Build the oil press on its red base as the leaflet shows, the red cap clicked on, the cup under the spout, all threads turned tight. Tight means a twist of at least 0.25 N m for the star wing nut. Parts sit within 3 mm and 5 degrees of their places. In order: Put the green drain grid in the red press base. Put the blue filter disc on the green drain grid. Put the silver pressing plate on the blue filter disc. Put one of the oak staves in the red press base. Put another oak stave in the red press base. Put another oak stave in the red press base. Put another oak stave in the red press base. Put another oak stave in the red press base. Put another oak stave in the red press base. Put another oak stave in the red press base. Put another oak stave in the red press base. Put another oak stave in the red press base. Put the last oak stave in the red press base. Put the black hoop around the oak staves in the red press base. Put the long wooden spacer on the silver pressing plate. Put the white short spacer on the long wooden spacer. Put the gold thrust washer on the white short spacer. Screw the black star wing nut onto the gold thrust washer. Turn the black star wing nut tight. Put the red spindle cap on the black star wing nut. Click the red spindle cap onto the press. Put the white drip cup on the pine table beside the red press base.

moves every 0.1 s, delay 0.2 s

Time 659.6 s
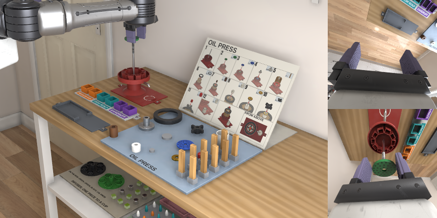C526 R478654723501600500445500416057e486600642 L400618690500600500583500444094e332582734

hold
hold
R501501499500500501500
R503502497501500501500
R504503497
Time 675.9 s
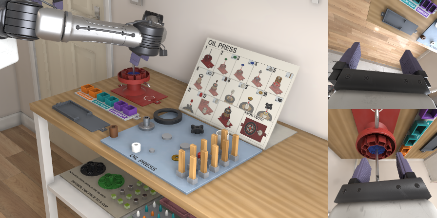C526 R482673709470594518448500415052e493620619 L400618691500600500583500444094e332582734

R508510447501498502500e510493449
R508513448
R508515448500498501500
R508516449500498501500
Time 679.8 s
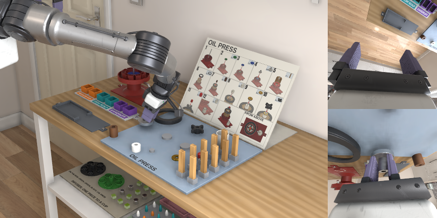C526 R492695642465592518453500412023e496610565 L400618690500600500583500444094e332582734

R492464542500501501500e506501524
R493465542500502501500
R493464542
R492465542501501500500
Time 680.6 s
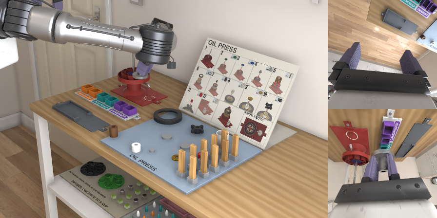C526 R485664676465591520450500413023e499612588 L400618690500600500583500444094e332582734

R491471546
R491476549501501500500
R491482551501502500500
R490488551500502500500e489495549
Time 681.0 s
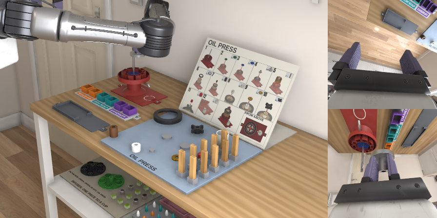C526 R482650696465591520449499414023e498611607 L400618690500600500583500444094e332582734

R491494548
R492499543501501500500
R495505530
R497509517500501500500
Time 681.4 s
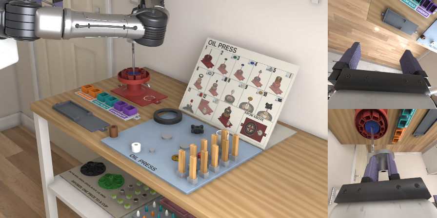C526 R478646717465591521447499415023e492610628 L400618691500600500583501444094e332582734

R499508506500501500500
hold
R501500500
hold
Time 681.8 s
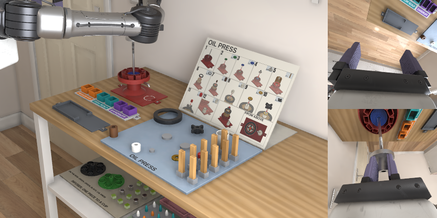C526 R477649724465591522446500416023e490611632 L400618690500600500583500444094e332582734

R500500500
R500502499
R501505499
R501506499500500499500
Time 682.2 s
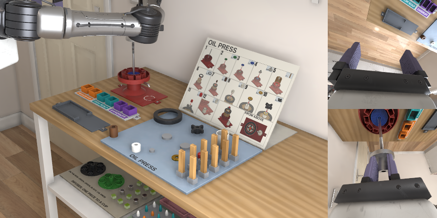C526 R477649724465591522446500416023e490612632 L400618690500600500583500444094e332582734

R500505500
R500504500
R500503500
R500503500
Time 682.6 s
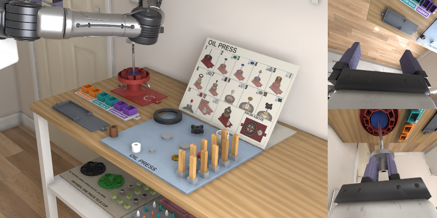C526 R477651724466592522446500416023e490613632 L400618690500600500583500444094e332582734

R500502500
hold
hold
R500507500
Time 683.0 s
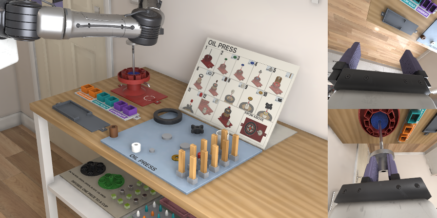C526 R477652724466592522446500416023e490613632 L400618690500600500583500444094e332582734

R500517500
R500528500
R500535500
R501540500
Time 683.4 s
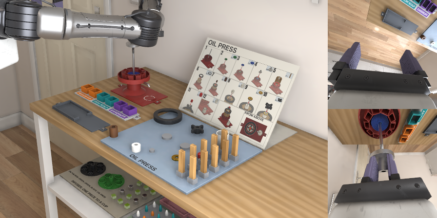C526 R477657724466592522446500416023e489616632 L400618690500600500583500444094e332582734

R501540500e494517501
R500540500e494514502
R500537500
R500528500
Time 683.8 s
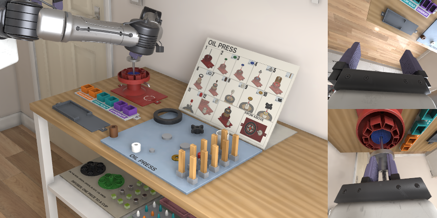C526 R477674724466592522446500416023e487624633 L400617690500600500583500444094e332582734

R500518500501500500510
R501509500500500500507
hold
hold
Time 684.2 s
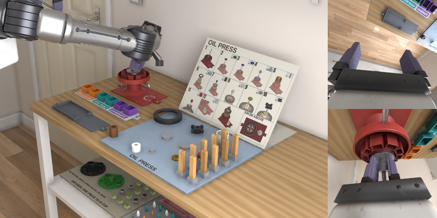C526 R477686724466591522446500416023e485628634 L400618690500600500583500444094e332582734

hold
hold
hold
hold
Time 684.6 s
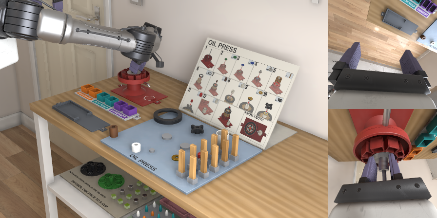C526 R477686724466591522446500416030e485628634 L400618690500600500583500444094e332582734

R501491499
R502481498500500500497
R506470494500501499500
R510466487498501498500
R518475473497502498500
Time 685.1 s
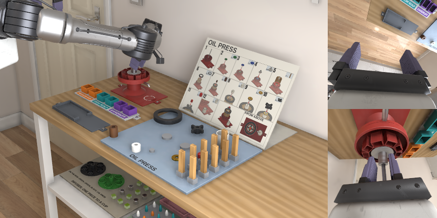C526 R478678723467592522445500416030e487624631 L400618691500600500583500444094e332582734

R525490460497502497500e518487464
R528501451496503497500
R529503450496503497500
R528503452497502498500
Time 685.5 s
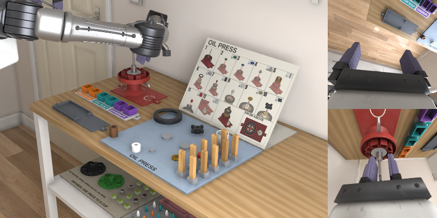C526 R488672707472594519442499418027e494619617 L400618690500600500583500444094e332582734

R528504453497502498500
R529504452497502497500
R529504452497502497500
R529504452497502497500
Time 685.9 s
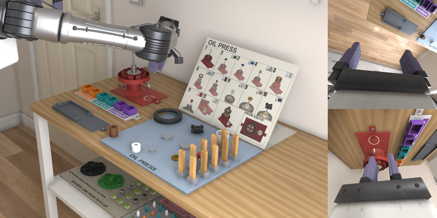C526 R500673686476596516440498420027e498616599 L400618690500600500583500444094e332582734

R528504452497503497500
R528504452497503497500
R529503452497502497500e499485468
R529503452497502497500
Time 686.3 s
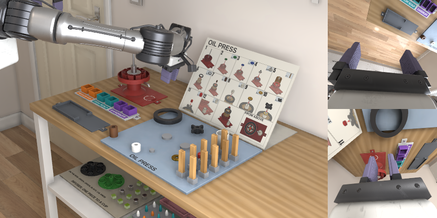C526 R513675665481597513436498423027e499612583 L400618690500600500583500444094e332582734

R529503452497503496500
R528504452497503496500
R528504452497502497500
R529503452497502497500
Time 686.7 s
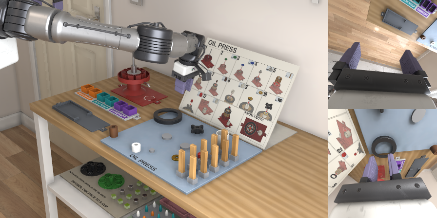C526 R526677644487599509433498426027e497607569 L400618690500600500583500444094e332582734

R529503452497503497500
R529503452497503496500
R529504452497502496500
R529504452498502497500
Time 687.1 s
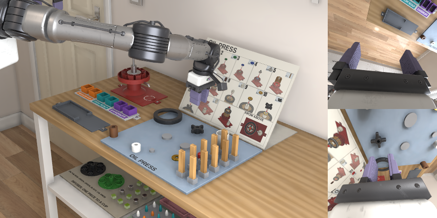C526 R538678623492600505430498428027e495603560 L400618690500600500583500444094e332582734

R528503453498503497500
R526504456497503496500
R523506462498502497500
R515509475498501498500
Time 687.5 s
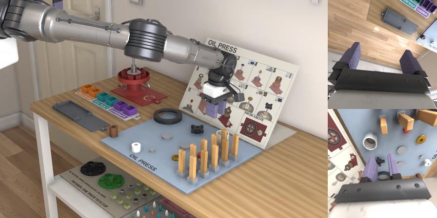C526 R550680602497600502428499431027e493600555 L400618690500600500583500444094e332582734

R508511487499501498500
R503508496499501498500
R500503499
hold
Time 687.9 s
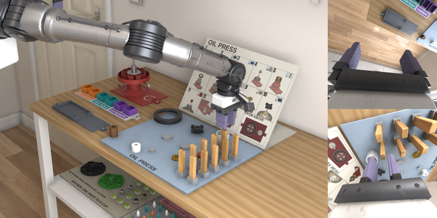C526 R555683595500600500427500432027e493601556 L400618691500600500583500444094e332582734

hold
R500506500500501500500
R500512501
R499514501500502500500
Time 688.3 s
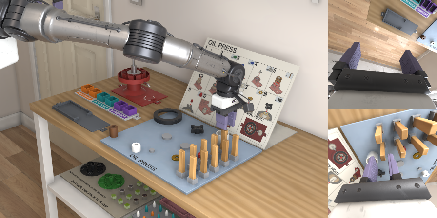C526 R555684595500600500426500433027e493601556 L400618690500600500583500444094e332582734

R499512500
R500507500
hold
hold
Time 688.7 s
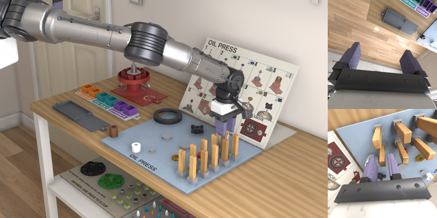C526 R555689595500600500425500434027e494603558 L400618690500600500583500444094e332582734

R500500500500501500473
hold
hold
hold
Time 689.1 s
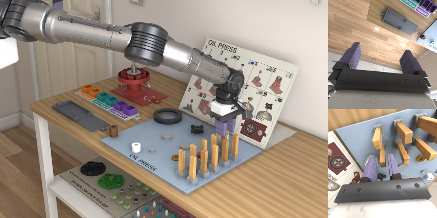C526 R555689595500600500424500435027e494603558 L400618690500600500583500444094e332582734

hold
hold
hold
hold
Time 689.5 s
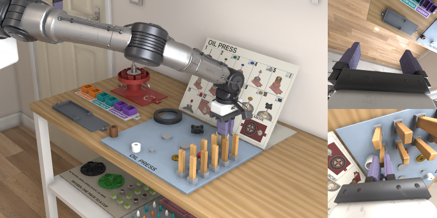C526 R555689595500600500424500435011e494603558 L400618690500600500583500444094e332582734

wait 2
R500491500
R499481501500499500500
R496472507500497500500
R491468516500496501500
R484473530500495501500
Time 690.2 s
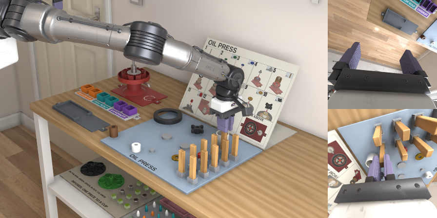C526 R554684595500600500425500434011e493600555 L400618690500600500583500444094e332582734

R478483541500495500500
R474489547500494500500
R473490548500494500500
R474489547501495500500
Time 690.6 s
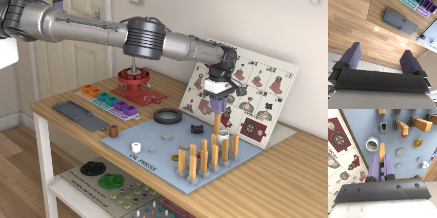C526 R547674610500600500430500428011e493599556 L400618690500600500583500444094e332582734

R474489547501495501500
R474490547500494501500
R474490547500494500500e508508525
R474489547500494500500e508506529
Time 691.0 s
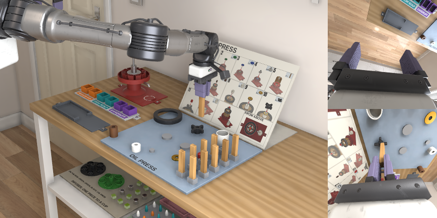C526 R535669630500600500437500423011e496603563 L400618690500600500583500444094e332582734

R475489547500495500500
R474490547500495500500
R474489547500494500500
R474489547500494500500
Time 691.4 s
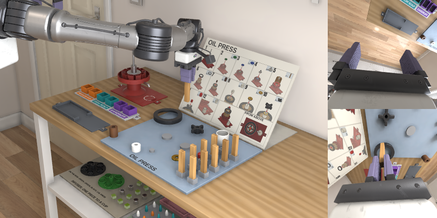C526 R524664651500600500443500418011e499606576 L400618690500600500583500444094e332582734

R475490547500495500500
R474489547500495500500
R474489547500494500500e499502543
R474489547500494500500
